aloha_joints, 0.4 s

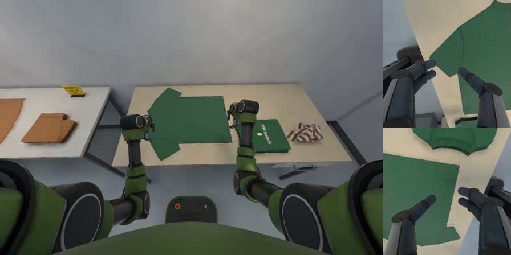R joints 7 14 101 14 -77 160, 603 -254 1009, 0 0 -100, -96 -26 0, 42, tips 0 -30 146, 12 29 147, -12 29 147. L joints 7 1 117 14 -81 160, 512 250 1008, 0 0 -100, 97 -26 0, 42, tips 0 30 146, 12 -29 147, -12 -29 147. Torso joints 736. Base. Head 0 57. Camera 104 0 1728, 54 0 -84, 0 -100 0
[0.130, 0.020, 2.044, 0.253, -1.411, 2.794, 0.33, 0.000, 0.030, 0.146, 0.012, -0.029, 0.147, -0.012, -0.029, 0.147, 0.117, 0.244, 1.760, 0.252, -1.343, 2.785, 0.33, 0.000, -0.030, 0.146, 0.012, 0.029, 0.147, -0.012, 0.029, 0.147, 0.736, 0.000, 0.000, 0.000, 0.001, 1.002]

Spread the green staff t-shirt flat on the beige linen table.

[0.130, 0.018, 2.041, 0.253, -1.407, 2.793, 0.34, 0.000, 0.031, 0.146, 0.012, -0.029, 0.147, -0.012, -0.029, 0.147, 0.117, 0.243, 1.758, 0.252, -1.341, 2.785, 0.33, 0.000, -0.030, 0.146, 0.012, 0.029, 0.147, -0.012, 0.029, 0.147, 0.693, 0.000, 0.000, 0.000, -0.001, 1.003]
